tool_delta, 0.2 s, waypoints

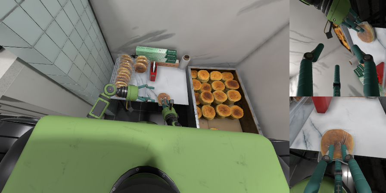R 148 672 243, -5 53 85, 85 -42 31, 21. L 41 524 231, 95 31 0, -31 95 0, 77. Camera 695, 0 92 40, 100 0 0

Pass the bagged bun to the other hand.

R499500500501499500496 L500500500
